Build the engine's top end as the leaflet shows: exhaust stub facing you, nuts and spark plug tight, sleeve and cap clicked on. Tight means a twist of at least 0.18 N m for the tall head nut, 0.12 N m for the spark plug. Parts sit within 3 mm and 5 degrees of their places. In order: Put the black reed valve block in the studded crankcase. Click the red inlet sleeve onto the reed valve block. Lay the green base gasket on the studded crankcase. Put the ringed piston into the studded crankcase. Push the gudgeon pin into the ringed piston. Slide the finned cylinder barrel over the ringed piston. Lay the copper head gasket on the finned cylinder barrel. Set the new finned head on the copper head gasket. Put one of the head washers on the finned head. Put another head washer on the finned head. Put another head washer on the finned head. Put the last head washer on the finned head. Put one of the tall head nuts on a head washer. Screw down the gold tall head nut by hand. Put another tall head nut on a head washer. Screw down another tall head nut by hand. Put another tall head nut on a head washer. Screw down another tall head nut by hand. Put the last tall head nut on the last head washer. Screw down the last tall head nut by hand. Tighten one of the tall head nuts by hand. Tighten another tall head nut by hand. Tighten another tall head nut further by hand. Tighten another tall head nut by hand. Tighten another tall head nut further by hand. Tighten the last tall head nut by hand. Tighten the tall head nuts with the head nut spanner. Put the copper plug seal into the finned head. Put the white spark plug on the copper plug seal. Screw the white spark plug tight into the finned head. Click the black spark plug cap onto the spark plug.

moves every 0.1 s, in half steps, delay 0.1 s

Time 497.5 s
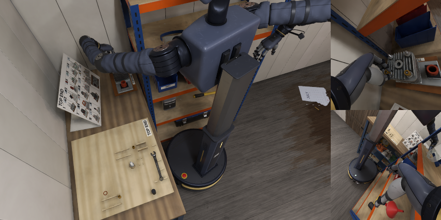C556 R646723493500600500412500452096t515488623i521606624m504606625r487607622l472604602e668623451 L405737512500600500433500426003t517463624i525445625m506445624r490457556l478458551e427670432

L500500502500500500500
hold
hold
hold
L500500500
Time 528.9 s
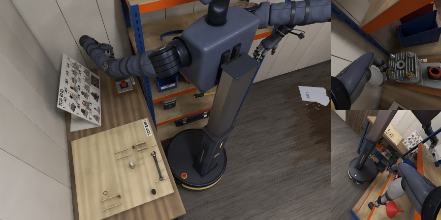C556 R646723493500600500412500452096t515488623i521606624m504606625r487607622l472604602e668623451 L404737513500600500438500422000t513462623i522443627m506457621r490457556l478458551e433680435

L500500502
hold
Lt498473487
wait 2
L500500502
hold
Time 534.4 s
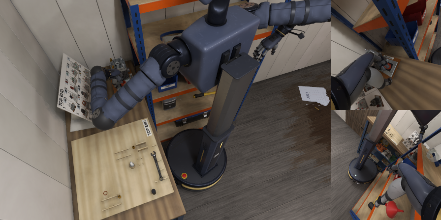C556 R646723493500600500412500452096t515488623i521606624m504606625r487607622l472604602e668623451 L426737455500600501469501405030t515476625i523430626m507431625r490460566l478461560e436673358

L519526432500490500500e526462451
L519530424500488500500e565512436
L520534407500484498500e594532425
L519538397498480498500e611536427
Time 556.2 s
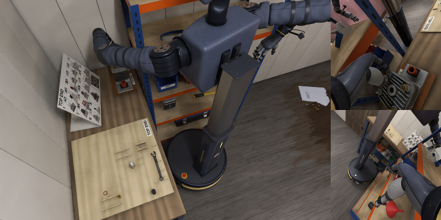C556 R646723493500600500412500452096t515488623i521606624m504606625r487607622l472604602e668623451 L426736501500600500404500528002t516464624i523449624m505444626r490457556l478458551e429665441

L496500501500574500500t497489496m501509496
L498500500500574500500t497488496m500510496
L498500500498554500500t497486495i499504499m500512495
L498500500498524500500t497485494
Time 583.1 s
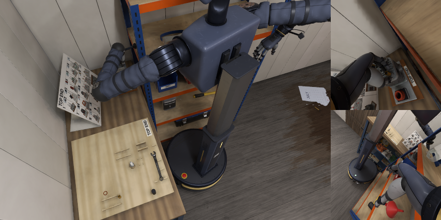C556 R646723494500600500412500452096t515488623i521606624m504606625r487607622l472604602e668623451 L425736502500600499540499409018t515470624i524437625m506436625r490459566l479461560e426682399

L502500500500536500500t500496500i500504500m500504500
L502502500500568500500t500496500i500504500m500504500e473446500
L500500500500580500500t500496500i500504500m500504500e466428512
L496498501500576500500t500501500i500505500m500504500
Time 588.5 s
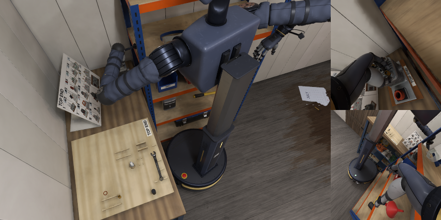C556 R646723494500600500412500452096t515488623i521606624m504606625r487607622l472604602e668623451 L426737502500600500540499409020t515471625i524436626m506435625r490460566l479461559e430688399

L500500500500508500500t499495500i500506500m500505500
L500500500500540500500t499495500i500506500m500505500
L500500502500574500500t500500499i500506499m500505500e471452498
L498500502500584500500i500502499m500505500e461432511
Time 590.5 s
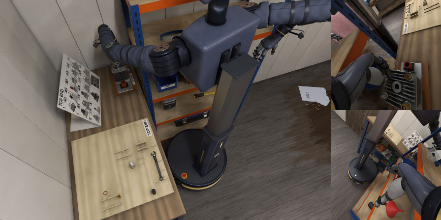C556 R646723494500600500412500452096t515488623i521606624m504606625r487607622l472604602e668623451 L426737502500600500418500557004t515464624i524445625m506444624r490458557l478459551e437669450

hold
hold
L504498499
hold
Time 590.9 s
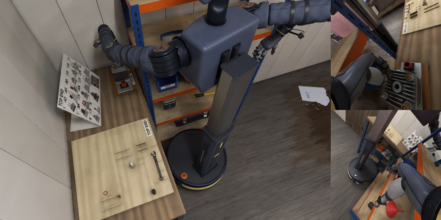C556 R645723494500600500412500452096t515488623i521606624m504606625r487607622l472604602e668623451 L426737502500600501418499557003t515463624i524446626m506444624r490457556l478458551e436669450

L504498499
hold
L504498499500500500500t500486495i499507497m500504498
L504498499500498500500t500495498i499503499m500502499
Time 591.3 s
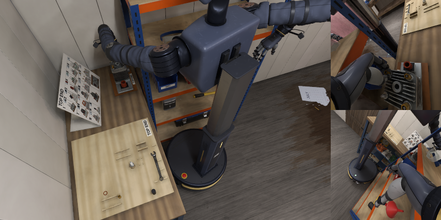C556 R645723494500600500412500452096t515488623i521606624m504606625r487607622l472604602e668623451 L426737502499600501418499557004t515463624i524445626m506444624r490457556l478458551e437669450

L506498499t500501500i500499500m500499500
L506498499500498500500t500502500i499498500m500498500
L504498499500494500500t500502500i500496500m500496500
L502500500500462500500t500502500i500496500m500495500
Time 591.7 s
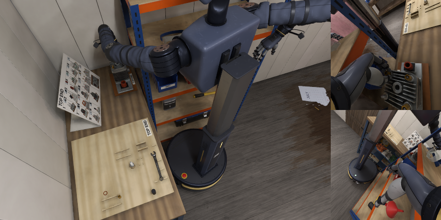C556 R646723494500600500412500452096t515488623i521606624m504606625r487607622l472604602e668623451 L426737501499600501417499555009t515467625i524443626m506443624r490457556l478458551e436670449

L500500500500426500500t500509500i500487500m500489501r500502503l500501501
L498502498500408498500t500510499i500489500m500491501r500502506l500502505
L497500497502402498500t500506499r500502506l500501504e459522403
L499500496502400500500t500501500i500498500r500500503l501501506
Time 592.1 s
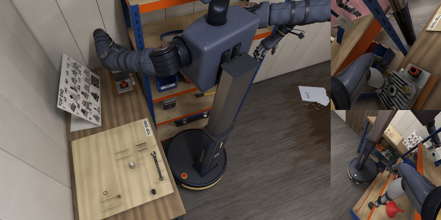C556 R646723494500600500412500452096t515488623i521606624m504606625r487607622l472604602e668623451 L426737502499600500400499505029t515476624i524432626m506432625r490460560l478460554e431673439

L500498498502400500500r500500502
L500500500502400498500t500499500r500500502l501501504
L500500500502402498500t500499500r500500502l500500502
L500500500502406500500r500500502e487494415
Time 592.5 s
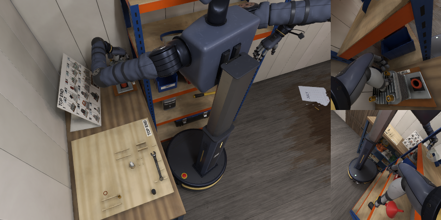C556 R646723494500600500412500452096t515488623i521606624m504606625r487607622l472604602e668623451 L426737502500600500423499436030t515476624i524431626m506431625r490460564l479461559e425677416

L500498500502412500500r500500502
L502500498502416500500
L504500499502418500500e512526456
L504500501502416500500e536566467
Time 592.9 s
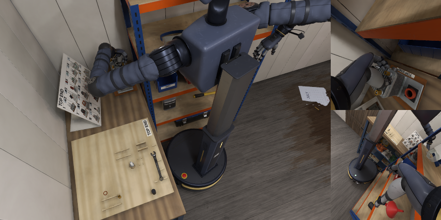C556 R646723494500600500412500452096t515488623i521606624m504606625r487607622l472604602e668623451 L426737501500600500478500402029t515475625i524431626m506431625r490460566l479461560e423676402

L500500502502410500500e552586484
L498500500502416502500
L498500498500448502500
hold
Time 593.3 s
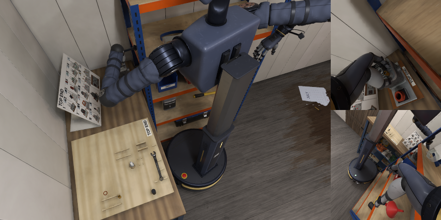C556 R646723494500600500412500452096t515488623i521606624m504606625r487607622l472604602e668623451 L427737502500600502537501407029t515475625i524431626m506431625r490460566l479461560e432690397

hold
hold
hold
L496500501t500498500i500503500m500502500
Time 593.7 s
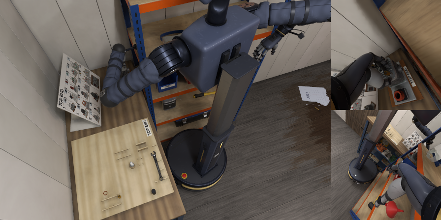C556 R646723494500600500412500452096t515488623i521606624m504606625r487607622l472604602e668623451 L426737501500600501540501408029t515475625i524431626m506431625r490460566l479461560e433691398

L495500503498500498500t500495500i500506500m500505500
Lt500495500i500506500m500505500
Lt500495500i500506500m500505500
Lt500495500i500506500m500505500
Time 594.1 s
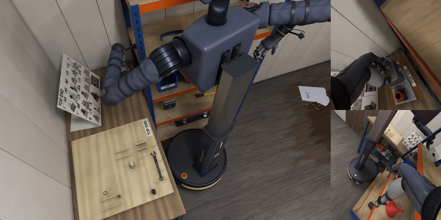C556 R646723494500600500412500452096t515488623i521606624m504606625r487607622l472604602e668623451 L426737502500600500540500408019t515471625i524437626m506436625r490460566l479461560e432691399

L500498498500506500500t500495500i500506500m500505500
L500498500500540500500t500500499i500506500m500505500
L500500502500574500500t500501500i500506500m500505500
L498500502500586500500i500507500m500506500e459436509
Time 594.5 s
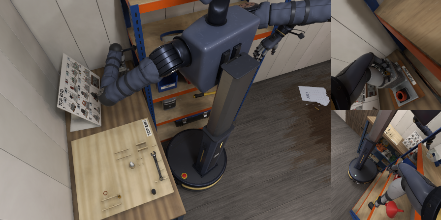C556 R646723494500600500412500452096t515488623i521606624m504606625r487607622l472604602e668623451 L426737502500600499521499402010t515468624i524444626m506442626r490460566l479461560e431689398

L498500500500586500500i499501499m500506500e458430524
L498500498500582498500t500495499i499503499m500502499
L500500498500584498500t501488497i498506497m500503497r500500498l500500498
L502500500502588498500t501483495i497511496m499505496r500500497l501500497
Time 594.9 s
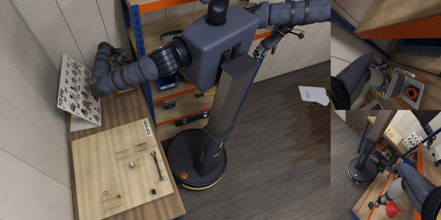C556 R646723494500600500412500452096t515488623i521606624m504606625r487607622l472604602e668623451 L426737502500600499459499409007t515468625i524445626m506446626r490460566l479461560e424678403

L502498500502592498500t501484494m499507496
L500498500500596500500t501483495i497512496m500508497r500500497l501499497e511488592
L500498502500600500500r500500497
L502498502500600500500i497513495m500506497r500500497l500500498
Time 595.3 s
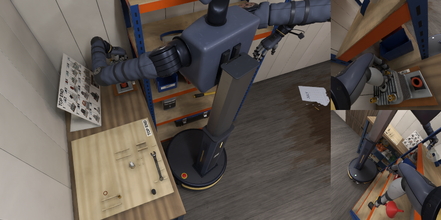C556 R645723494500600500412500452096t515488623i521606624m504606625r487607622l472604602e668623451 L426737502500600500410500457004t515465624i524446626m506447625r490460562l479460556e426678419

L502500500500598502500r500500497l500500498
L502500500498598502500
L500498500498600502500t502483494r500499497l500499498
L500498500498588502500
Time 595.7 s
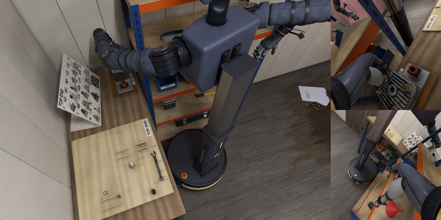C556 R646723494500600500412500452096t515488623i521606624m504606625r487607622l472604602e668623451 L426737502500600500404500529004t515466625i524447626m506448624r491460559l479460553e432673441

L500498500498550502500
Lm500505498r499499499l500499499
Lt501485494m500504498
L500498500500500500500t501489496i498510496m500502499r499499499l500499499
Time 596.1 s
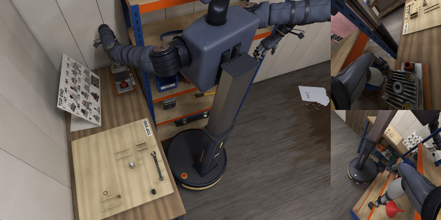C556 R646723494500600500412500452096t515488623i521606624m504606625r487607622l472604602e668623451 L426737502500600500418500557003t515466624i524446626m506448624r490459557l478459552e437670450

Lr500499499
Li497510496r500498499
hold
Lt501490497i497509497m500502499
Lt500495499i499504499m500501500r500501500
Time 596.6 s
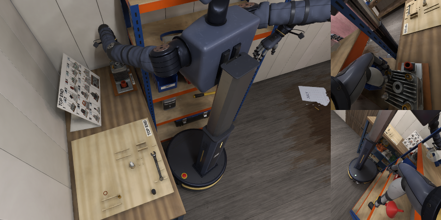C556 R646723494500600500412500452096t515488623i521606624m504606625r487607622l472604602e668623451 L426737502500600500418500557004t515466624i525446626m506448625r490457556l478458551e438670451

L500498500500498500500t500501500i501500500m500499500
L500498500500496500500t500502500i500499500m500498500
L500500500t500503500i500497500m500497500
L500500500500470502500t500504500i500496500m500496500e482502477
L500502500500432502500t500509500i501486499m500488500r500501502l500501501
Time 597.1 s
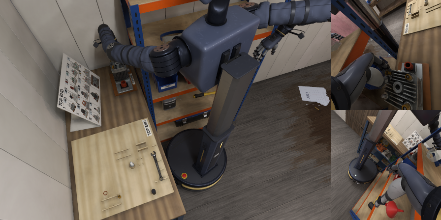C556 R646723494500600500412500452096t515488623i521606624m504606625r487607622l472604602e668623451 L426737502500600500417500555008t515468624i526444627m506445625r490458556l478458551e437670450

L499502496500408500500i498483498m500487500r500502506l501503503
L497500497502402498500t500503500i498490498r500501505l500501504
L498498498502402500500i498498500l501502504e462522396
L500500498500402500500i499503500r500500502l500501505
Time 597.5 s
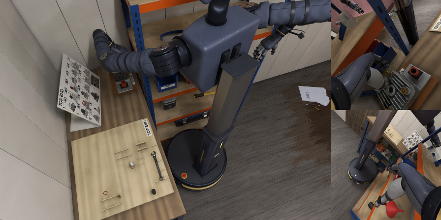C556 R646723494500600500412500452096t515488623i521606624m504606625r487607622l472604602e668623451 L426737502499600499400499499031t515476624i524428625m506432625r490460561l478460554e430675435

L502500500502400500500r500500502
L500500500502400500500i500501500r500500502
L500498500502404500500r500500502l501500501e486498411
L500500498502410500500r500500502
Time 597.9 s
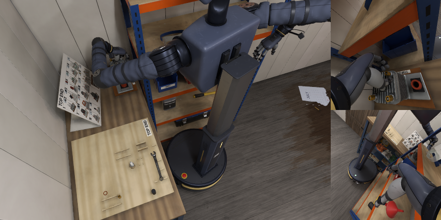C556 R646723494500600500412500452096t515488623i521606624m504606625r487607622l472604602e668623451 L426737502499600499427499432029t515475624i524431625m506431625r490459563l478461559e425678413

L502500498502414500500r500500502e499502441
L502500502502416500500e516532453
L503500503502416500500e538566469
L502500502500410500500e550578484
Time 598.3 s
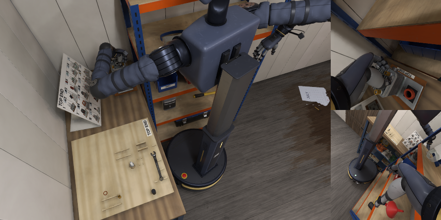C556 R646723494500600500412500452096t515488623i521606624m504606625r487607622l472604602e668623451 L426737502500600499484499401029t515475624i524431625m506431625r490460565l479461559e425680400

L498500498500412502500
L496500501500444502500
L498500500
hold
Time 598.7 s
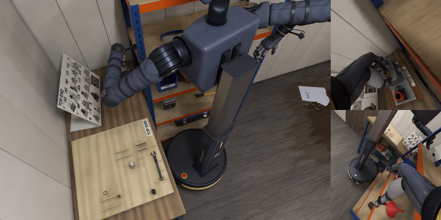C556 R646723494500600500412500452096t515488623i521606624m504606625r487607622l472604602e668623451 L426737502501600500539500408029t515475624i524431625m506431625r490459566l479461559e433692399

L500500500500500500500
hold
L502500500
hold
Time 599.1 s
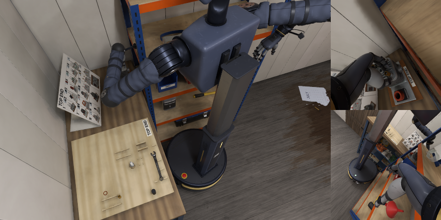C556 R646723494500600500412500452096t515488623i521606624m504606625r487607622l472604602e668623451 L426737502501600500540500409029t515475624i524431625m506431625r490459566l479461559e434692399

Lt500499500
L498500500t500495500i500505500m500504500
L496502499
L496502499498500502500t500495500i500505500m500504500
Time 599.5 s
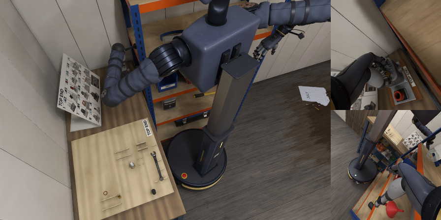C556 R646723494500600500412500452096t515488623i521606624m504606625r487607622l472604602e668623451 L426737502501600500540500408024t515472624i524434625m506433625r490459566l479461559e434692399

Lt500496500i500505500m500504500
Lt500496500i500505500m500504500
Lt500496500i500505500m500504500
L500500500500524500500t500496500i500505500m500504500
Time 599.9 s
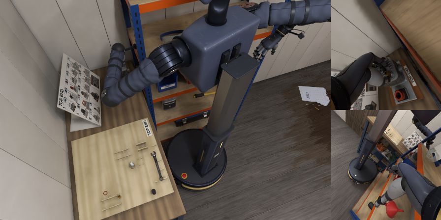C556 R646723494500600500412500452096t515488623i521606624m504606625r487607622l472604602e668623451 L426737502500600499540500408014t515468625i524440625m506438625r490459566l479461559e434692399

L500500502500564500500t500501500i500505500m500504500
L500500502500584500500i500505500m500504500e460442503
L498500502502586498500i500501500m500505501e455428517
L496500501502584498500t500495499i499502499m500501499e465442528
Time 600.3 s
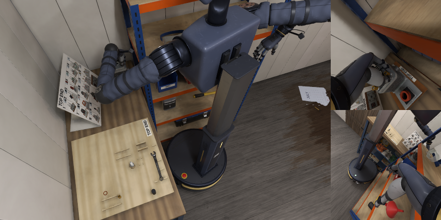C556 R646723493500600500412500452096t515488623i521606624m504606625r487607622l472604602e668623451 L426737502499600499495499400009t515468625i524446626m506443625r490459566l479461559e429685399

L496498499500582500500t501488497i499504498m500503498r500500498l500499499
L500498500500584500500t501482495i498508497m500504497r500500497l500500497
L502498502500590498500t501482494i498510496m499505497r500500497
L502498502500596498500i498511496m499506497r500500497l501500497
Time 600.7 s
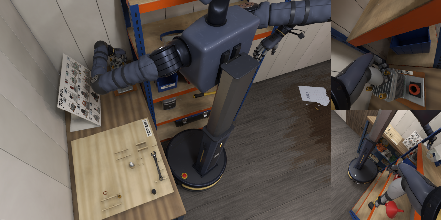C556 R646723494500600500412500452096t515488623i521606624m504606625r487607622l472604602e668623451 L426737502499600500437499422006t515465624i524444626m506444625r490459563l479461557e425678407

L502498502500600498500r500500497
L502498502500600498500i497511496r500500497l501499498
L504496501500600500500m500504499r500500497l500500498
L504496501498600500500
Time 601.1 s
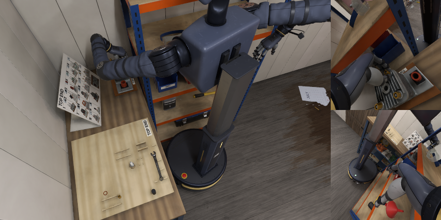C556 R645723494500600500412500452096t515488623i521606624m504606625r487607622l472604602e668623451 L426737502500600501401500484003t514464624i524446625m505446624r490460560l479460554e428677427

L504498501498600500500t503484495i497511496r500499497l500499498
L504496501498598500500e544466584
L504496501498566500500
L504496499498528500500t503483494m500502499r499499499l500499499
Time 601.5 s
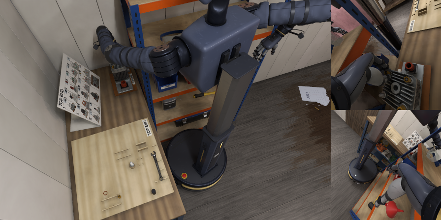C556 R645723494500600500412500452096t515488623i521606624m504606625r487607622l472604602e668623451 L426737502500600501415500552003t515464624i524446626m505447624r490459557l479459552e436671448

hold
L504498499
hold
hold
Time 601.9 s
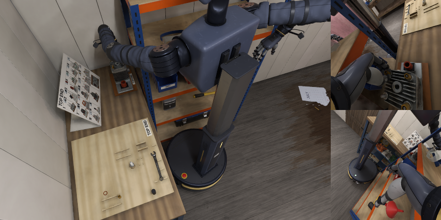C556 R645723494500600500412500452096t515488623i521606624m504606625r487607622l472604602e668623451 L426737502500600500418500557003t514464624i524446626m505446624r490458556l478459551e437670451

hold
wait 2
L502498500
hold
Li497512495m501502499r500499499
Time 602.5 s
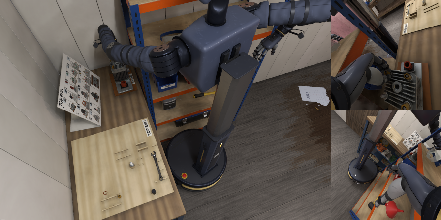C556 R645723494500600500412500452096t515488623i521606624m504606625r487607622l472604602e668623451 L426737502500600500418500557003t514464624i524446626m505446624r490458556l478459551e438670451

hold
Lt502488496i498508496m500501499r500499500
L502498500500498500500t500497499i499502499m499501500r500501500
L504498499500496500500t500501500i500499500m499499500
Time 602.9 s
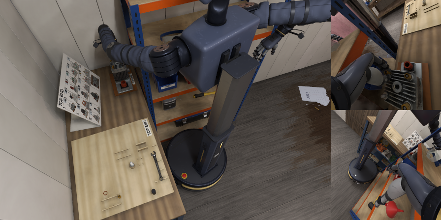C556 R646723494500600500412500452096t515488623i521606624m504606625r487607622l472604602e668623451 L426737502500600500418500557003t514464624i524446626m506446624r490457556l478459551e438670451

Lt500502500i499498500m500498500
L502498500500490502500t500503500i499497500m500496500
L502500500500454502500t500503500i500495500m500495500r500500501l500500501
L500500500500420500500t501510500i501486500m500489501r500501504l501502503
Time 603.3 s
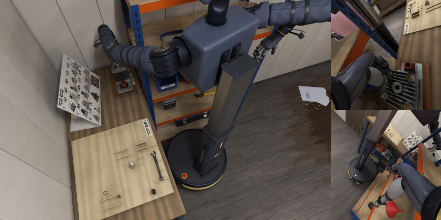C556 R646723494500600500412500452096t515488623i521606624m504606625r487607622l472604602e668623451 L426737502500600500416500554010t514468625i524443626m505444624r490458556l478459551e437670450

L498500498500404498500t501508500i500488500m501490501r500501503l500502505
L497500497502402498500t501504500i499493500m501493501r500501506l500501503e460526398
L497500497502402500500i499499500m501497500l500500502
L500500498500400500500r500501503l501500502
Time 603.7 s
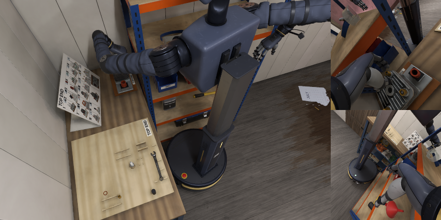C556 R646723494500600500412500452096t515488623i521606624m504606625r487607622l472604602e668623451 L426737502500600500400500491030t515476625i524430626m506433625r490460560l478461555e429676433

L502500500500400500500i500501500r500500502
L500498500502402500500r500500502l500500502e484504403
L500498500502408500500l500500502
L500502498502412500500r500500502
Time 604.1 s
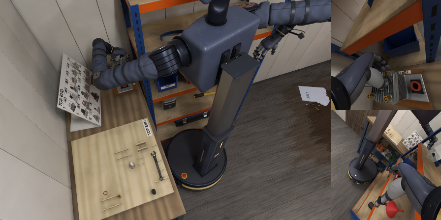C556 R646723494500600500412500452096t515488623i521606624m504606625r487607622l472604602e668623451 L426737502500600499426499433029t515475625i524431626m506432625r490460564l479461557e425679411

L502502500502414500500e506516445
L502500502502416500500l500500501e526546459
L502500502502412500500e548576475
L500500500500406500500e554578492
